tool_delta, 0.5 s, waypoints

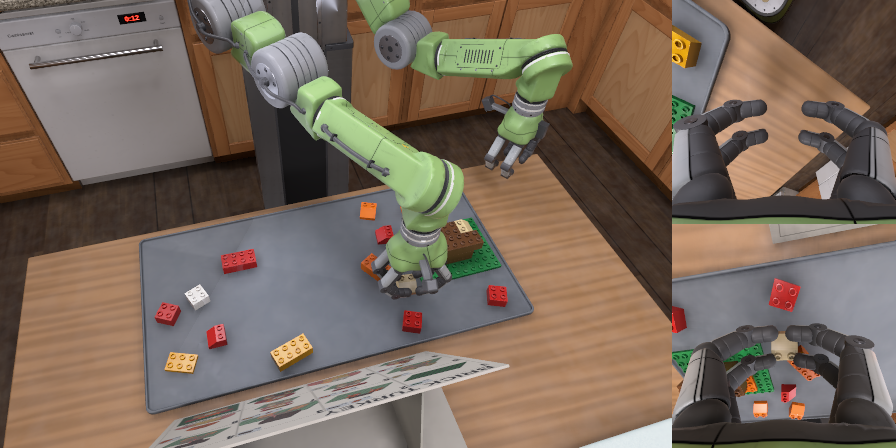R 128 750 491, 0 100 0, -99 0 -16, 6, tips 18 -13 128, 18 9 127, -18 18 131, -18 -17 130. L 368 752 802, 0 100 0, 68 0 73, 33, tips 18 25 130, 18 -25 130, -18 -25 131, -18 25 130. Base. Camera 806, 0 76 65, 100 0 0

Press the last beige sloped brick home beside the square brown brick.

R437465466499499590508t500498502i500506503m500496500r500504500 L500500500500500500501t500500500i500500500m500500499r500500500 B500500500
